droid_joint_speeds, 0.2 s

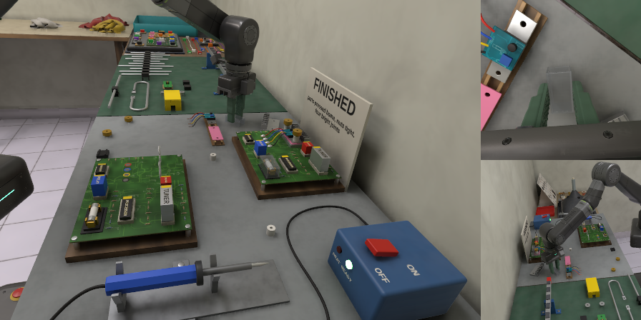R joints -52 65 52 0 63 83, 525 486 22, 0 0 -100, 52 85 0, 26. Torso joints 428. Base. Camera 613 -329 361, -7 86 -51, 99 12 7

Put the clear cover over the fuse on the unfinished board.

[0.00, -0.07, 0.00, 0.00, 0.07, 0.00, 1.00, 0.001, 0.000, 0.000, 0.00]
